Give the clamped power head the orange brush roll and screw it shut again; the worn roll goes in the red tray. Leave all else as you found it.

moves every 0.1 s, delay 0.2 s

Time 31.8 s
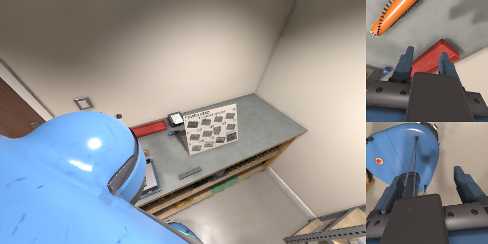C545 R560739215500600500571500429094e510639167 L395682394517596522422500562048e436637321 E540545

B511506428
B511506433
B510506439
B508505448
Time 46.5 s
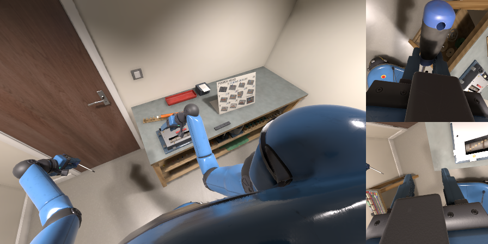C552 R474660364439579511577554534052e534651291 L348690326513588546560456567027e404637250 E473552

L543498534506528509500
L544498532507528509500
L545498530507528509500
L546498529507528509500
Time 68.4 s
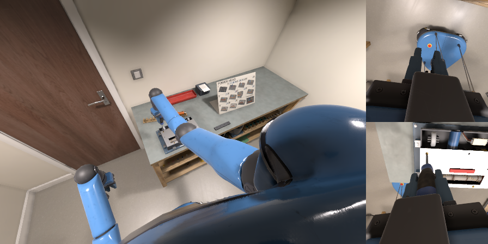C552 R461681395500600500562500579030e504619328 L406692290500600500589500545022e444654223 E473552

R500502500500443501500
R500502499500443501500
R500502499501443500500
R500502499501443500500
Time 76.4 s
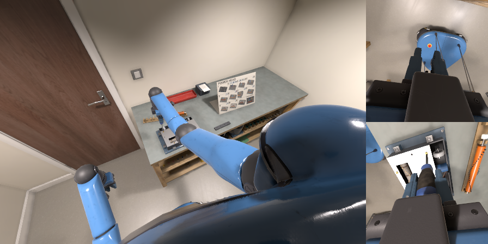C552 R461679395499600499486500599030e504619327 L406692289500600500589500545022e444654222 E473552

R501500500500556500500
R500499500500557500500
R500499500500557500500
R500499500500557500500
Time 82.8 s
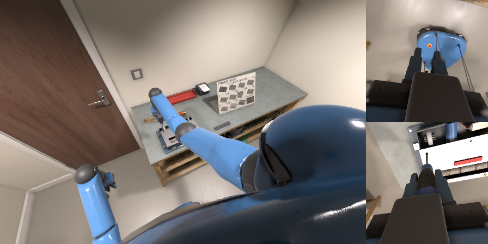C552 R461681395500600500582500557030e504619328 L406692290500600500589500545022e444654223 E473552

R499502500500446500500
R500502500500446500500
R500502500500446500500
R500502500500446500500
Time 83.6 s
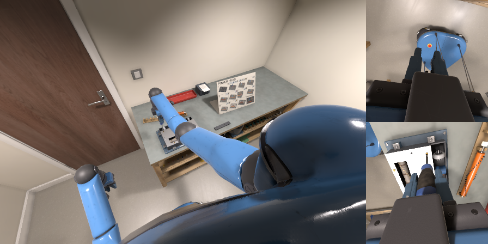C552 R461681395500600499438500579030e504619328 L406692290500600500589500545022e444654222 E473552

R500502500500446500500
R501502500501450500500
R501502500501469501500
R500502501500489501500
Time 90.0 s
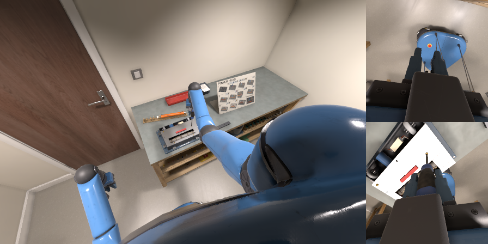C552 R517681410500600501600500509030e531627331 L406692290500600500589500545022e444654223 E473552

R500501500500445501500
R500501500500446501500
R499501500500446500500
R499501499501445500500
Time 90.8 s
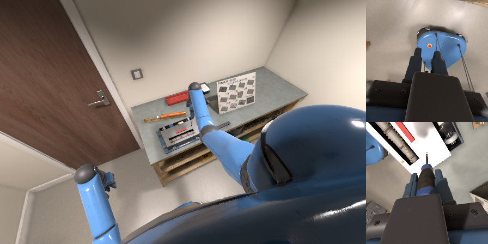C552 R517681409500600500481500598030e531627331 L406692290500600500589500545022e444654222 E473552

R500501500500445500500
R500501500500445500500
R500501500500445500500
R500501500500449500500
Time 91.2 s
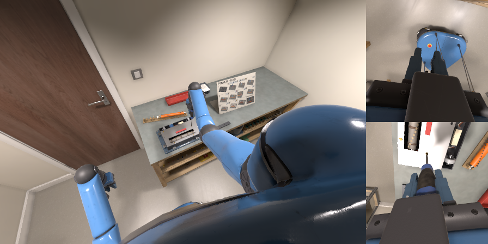C552 R517681409500600499414500551030e531627331 L406692290500600500589500545022e444654222 E473552

R500501500500468500500
hold
hold
hold
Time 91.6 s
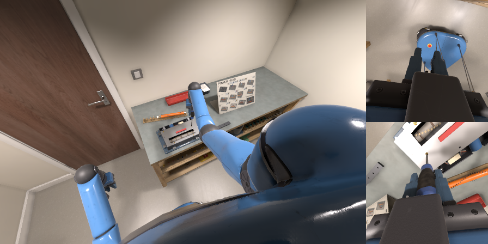C552 R517681409501600499400501505030e531627331 L406692290500600500589500545022e444654222 E473552

R500497500
R500494500501504501500
R500494500500524501500
R500497499500546500500
R500498500500555500500
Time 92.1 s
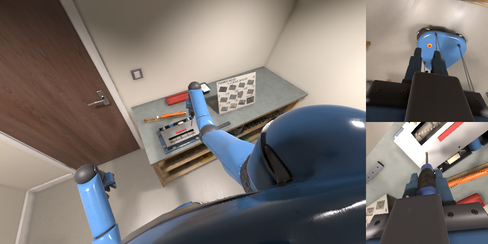C552 R517680409500600500401500512030e531627330 L406692289500600500589500545022e444654222 E473552

R499499500500556500500
R500499501500557500500
R500499500500557500500
R500499500500557501500
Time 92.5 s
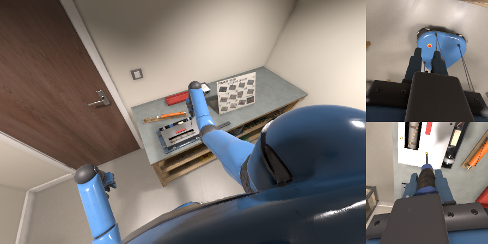C552 R517680409500600500442500581030e531627331 L406692289500600500589500545022e444654222 E473552

R500500500500557501500
R500500500500557500500
R500499500500557500500
R500499500500557501500
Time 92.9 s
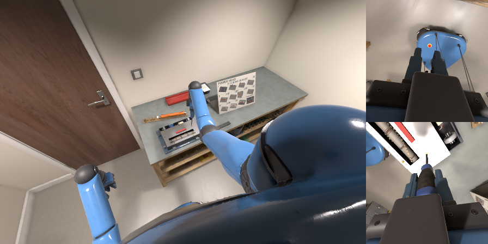C552 R517680409499600500525500597030e531627330 L406692289500600500589500545022e444654222 E473552

R501500500500557501500
R501500500499557500500
R501499500499557500500
R500499500500557500500
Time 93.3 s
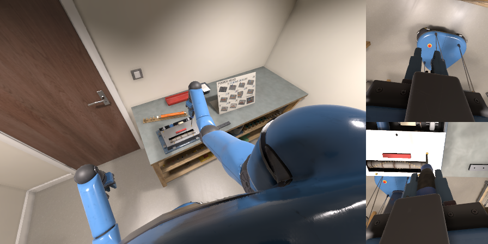C552 R517680409499600501590500544030e531627330 L406692289500600500589500545022e444654222 E473552

R500499500500557500500
R500499499500557501500
R501499499501557501500
R501500499500557500500
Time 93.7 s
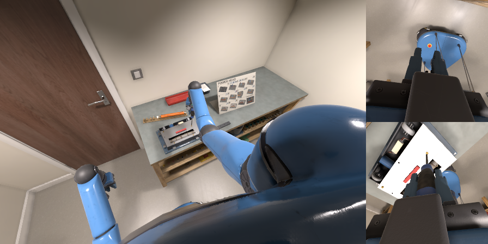C552 R517680410500600500591500459030e531627331 L406692289500600500589500545022e444654222 E473552

R501499500500556500500
R500499500500556500500
R500500499500553500500
R500503499500533500500
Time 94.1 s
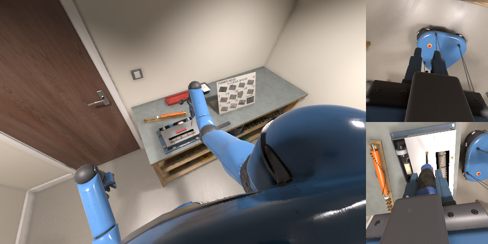C552 R518680409501600501528500404030e531627331 L406692289500600500589500545022e444654222 E473552

R500506499500508500500
R500505500500478500500
R500502500501454500500
R500501501501444500500
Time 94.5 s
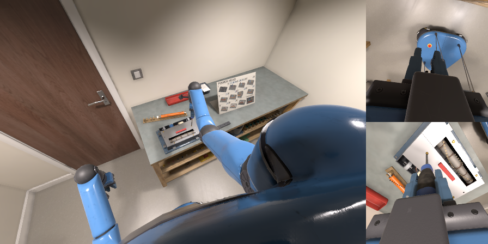C552 R518681409501600500495500400030e531627331 L406692289500600500589500545022e444654222 E473552

R500501501500443500500
R499501501500443500500
R499501501500443500500
R499501501500443500500
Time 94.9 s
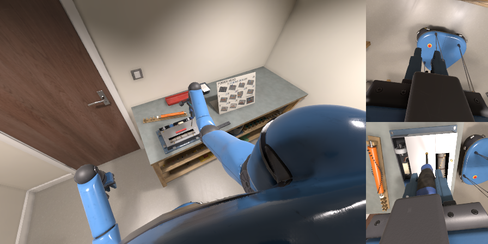C552 R518681410500600501571500429030e531627331 L406692290500600500589500545022e444654223 E473552

R499501500500444500500
R499501500501444500500
R499501500501443500500
R499501500500443500500
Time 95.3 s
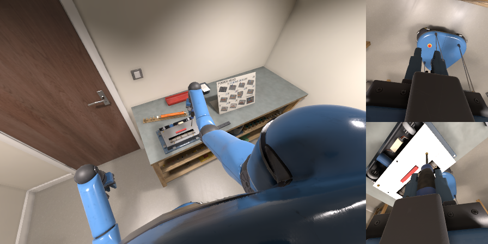C552 R517681410500600501600500508030e531627331 L406692290500600500589500545022e444654222 E473552

R499501500500443500500
R499501500500443501500
R500501500500443501500
R499501500500443500500
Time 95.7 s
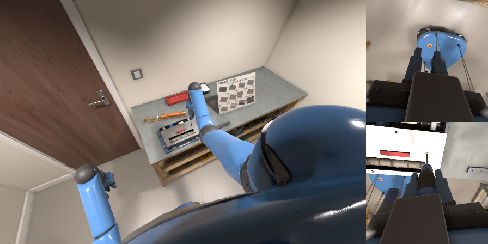C552 R517681409500600500558500581030e531627331 L406692290500600500589500545022e444654222 E473552

R499501499500443500500
R500501499500443500500
R500501499500443500500
R500501500500443500500
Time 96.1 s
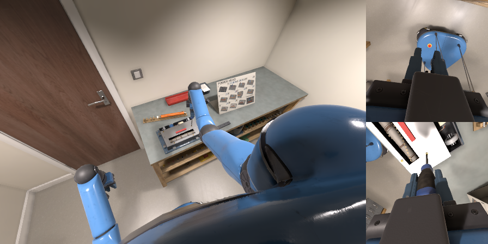C552 R517681409500600500475500597030e531627331 L406692290500600500589500545022e444654222 E473552

R500501500500443501500
R501501500500443501500
R500501500500447500500
R500501500500467500500
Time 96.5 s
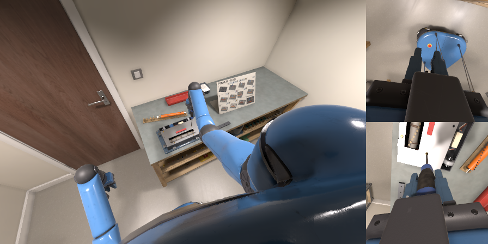C552 R517681409500600499410500543030e531627331 L406692290500600500589500545022e444654223 E473552

hold
hold
hold
R500497500
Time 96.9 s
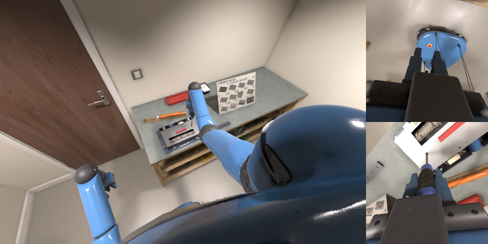C552 R517681409500600499400500505030e531627331 L406692290500600500589500545022e444654222 E473552

R500494500501504501500
R500494500500524501500
R500497499500546500500
R499498500500556500500
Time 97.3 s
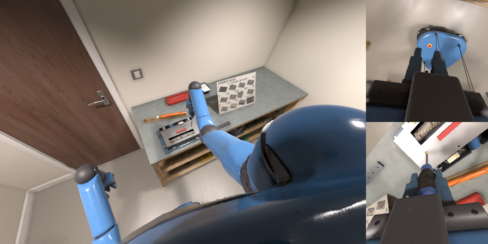C552 R517680409499600500402499520030e531627330 L406692289500600500589500545022e444654222 E473552

R499499500500557500500
R500499500500556500500
R500500500500557500500
R500500501500557501500
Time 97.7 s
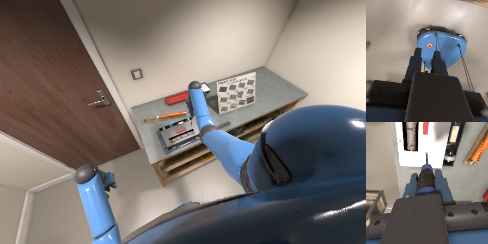C552 R517679409500600500451500587030e531627330 L406692289500600500589500545022e444654222 E473552

R500499501500557501500
R500499500499557500500
R500499500499557500500
R500499500500557500500
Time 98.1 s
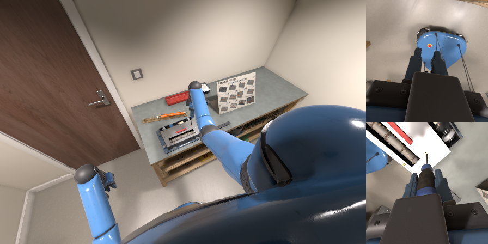C552 R517680409499600500535500594030e531627331 L406692289500600500589500545022e444654222 E473552

R501499500500557500500
R501500500500557501500
R501500500500556501500
R501499499500556500500
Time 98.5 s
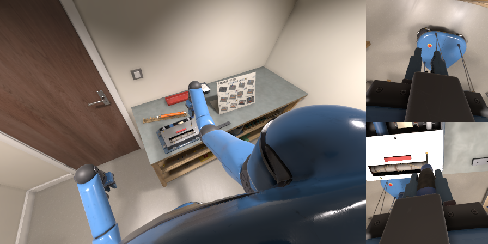C552 R517680410500600501594500533030e531627331 L406692289500600500589500545022e444654222 E473552

R501499499500557500500
R500499500500557500500
R500499500500557500500
R500499499500557501500
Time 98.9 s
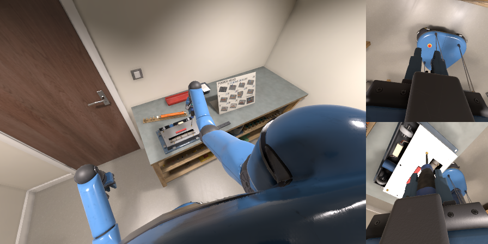C552 R518679409500600500587500450030e531627331 L406692289500600500589500545022e444654222 E473552

R500500499500557501500
R501500499500557500500
R500500499500553500500
R500503499500533500500
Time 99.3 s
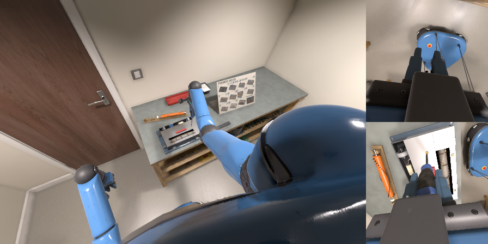C552 R518680409500600500518500402030e531627331 L406692289500600500589500545022e444654222 E473552

R500506500500507500500
R500505500500478500500
R500502500500455500500
R500501500500444500500
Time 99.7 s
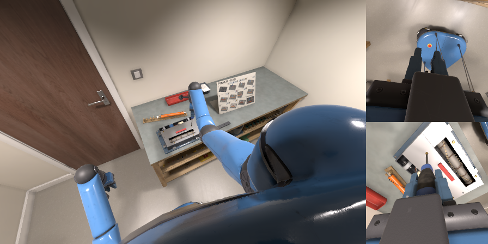C552 R518681409501600500503500400030e531627331 L406692289500600500589500545022e444654222 E473552

R500501501500442500500
R500501501500443500500
R499501500500443500500
R499501500501443500500
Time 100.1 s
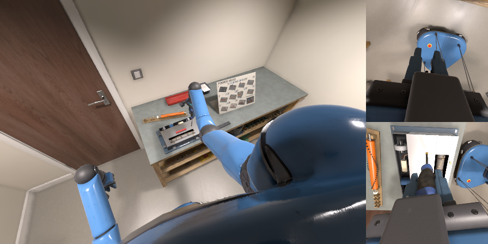C552 R518681410500600500578500437030e531627331 L406692290500600500589500545022e444654222 E473552

R499501500501443500500
R499501501500443500500
R499501501500443500500
R499501500500444500500
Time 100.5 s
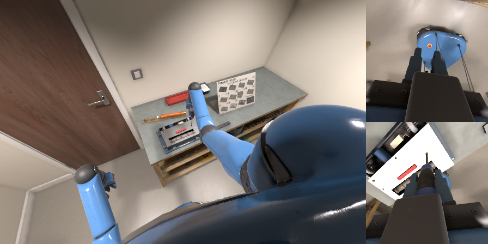C552 R517681410500600500598500519030e531627331 L406692290500600500589500545022e444654223 E473552

R499501500501443500500
R500501500501443500500
R500501500500443500500
R500501500500443500500
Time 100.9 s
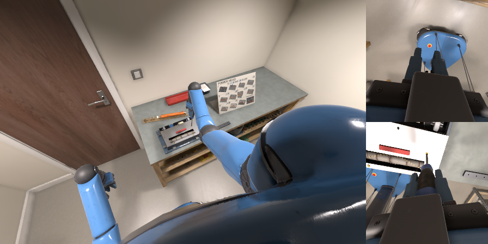C552 R517681409500600500549500587030e531627331 L406692290500600500589500545022e444654222 E473552

R499501500501443500500
R500501500500443500500
R500501500500443500500
R500501500500444501500
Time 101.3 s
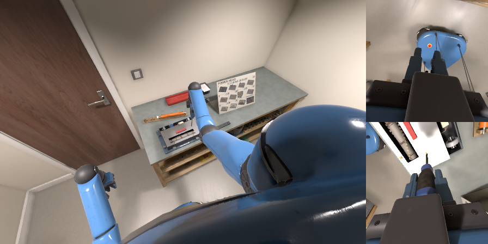C552 R517681409500600500464500593030e531627331 L406692290500600500589500545022e444654222 E473552

R500501500501444501500
R500501500501443500500
R500501500501446500500
R500502500500467500500
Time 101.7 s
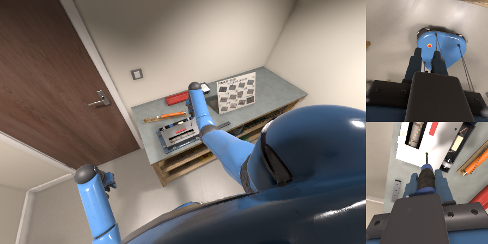C552 R517681409500600500406500534030e531627331 L406692290500600500589500545022e444654222 E473552

R500502500500489501500
hold
hold
R499497500
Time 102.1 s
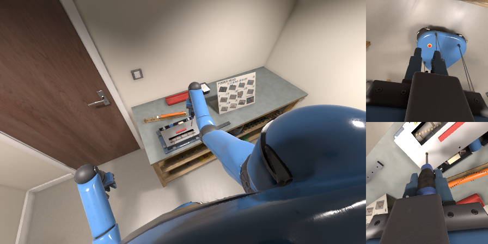C552 R517681409500600500400500505030e531627331 L406692290500600500589500545022e444654223 E473552

R499494500500504500500
R499494500500524500500
R500497500500546500500
R500498500500556501500
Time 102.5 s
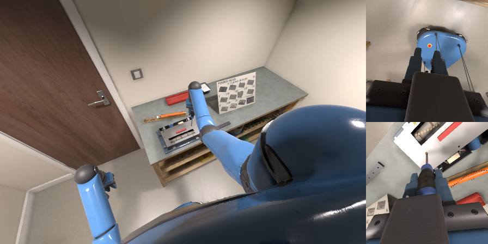C552 R517680409500600500402500520030e531627330 L406692289500600500589500545022e444654222 E473552

R500499500500557500500
R500499500500556500500
R500499501500557500500
R500500501500557500500
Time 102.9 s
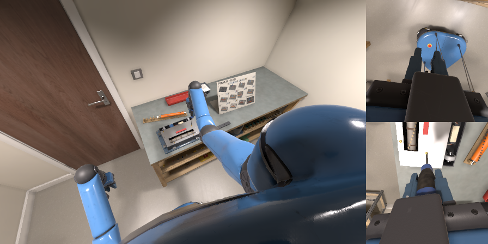C552 R517679409500600500451500587030e531627330 L406692289500600500589500545022e444654222 E473552

R500500500500557500500
R500499500500557501500
R500499500500557501500
R500499500500557500500
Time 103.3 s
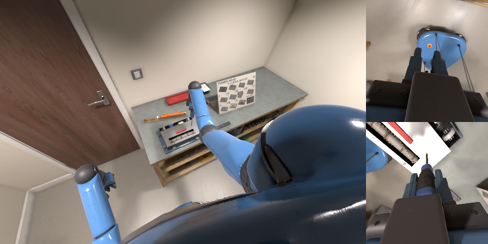C552 R517679409500600501535500594030e531627330 L406692289500600500589500545022e444654222 E473552

R500499500500557500500
R500499500500557501500
R501500500500557501500
R501500500499556500500
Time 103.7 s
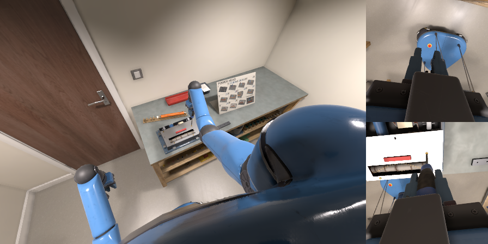C552 R517679409500600501594500533030e531627330 L406692289500600500589500545022e444654222 E473552

R501499499499556500500
R500499499500557500500
R501499499501557500500
R501499500500557500500
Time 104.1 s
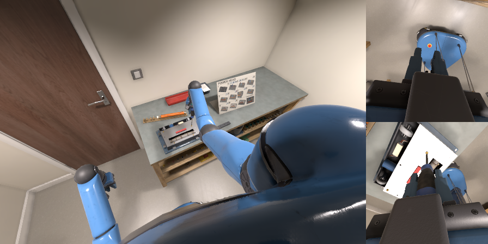C552 R517679409500600500587500450030e531627331 L406692289500600500589500545022e444654222 E473552

R500500499500557501500
R500499499500557501500
R500500499500553500500
R500503500500533500500
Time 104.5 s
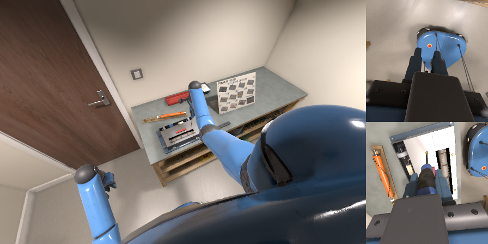C552 R518679409500600500518500402030e531627331 L406692289500600500589500545022e444654222 E473552

R500506500500507500500
R500505500500478500500
R500502500500455500500
R500501500500445500500
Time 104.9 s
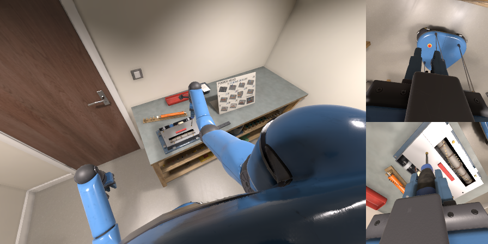C552 R518681409500600500504500400030e531627331 L406692289500600500589500545022e444654222 E473552

R500501500500442500500
R500501500500443500500
R499501500500443500500
R499501500500443500500
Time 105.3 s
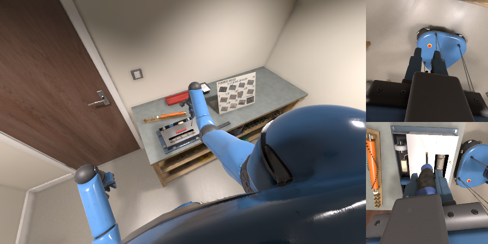C552 R518681409500600500578500437030e531627331 L406692289500600500589500545022e444654222 E473552

R499501500500443500500
R499501500500443500500
R499501500500443500500
R500501500500443500500
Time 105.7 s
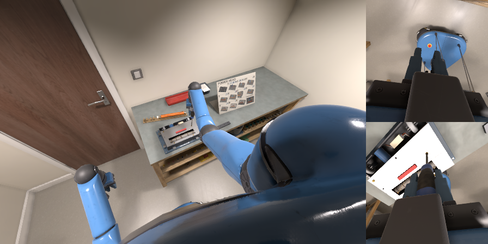C552 R517681410500600500598500519030e531627331 L406692290500600500589500545022e444654222 E473552

R500501500501443500500
R499501500501443500500
R499501500500443500500
R499501500500443500500
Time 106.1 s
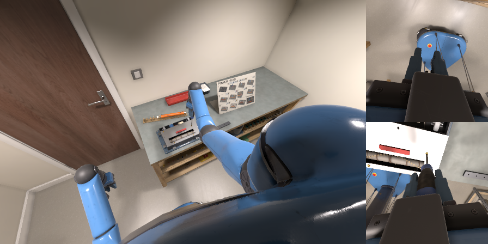C552 R517681409500600500549500587030e531627331 L406692290500600500589500545022e444654222 E473552

R500501500500443500500
R500501500500443500500
R500501500501443501500
R500501500501443501500
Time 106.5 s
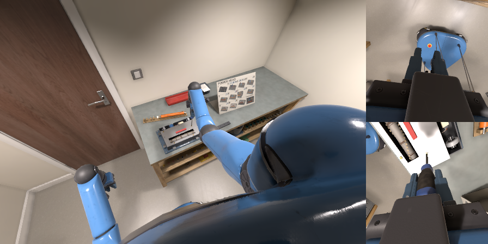C552 R517681409500600500465500594030e531627331 L406692290500600500589500545022e444654222 E473552

R500502500500443500500
R500502500500443500500
R500502500500447501500
R500502500500467501500
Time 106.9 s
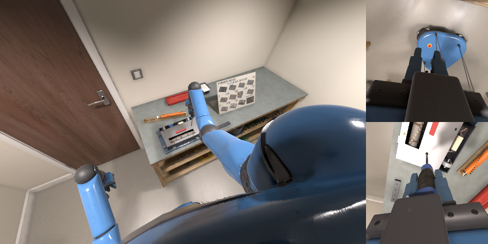C552 R517681409500600500406500533030e531627331 L406692290500600500589500545022e444654223 E473552

hold
hold
hold
R499497500
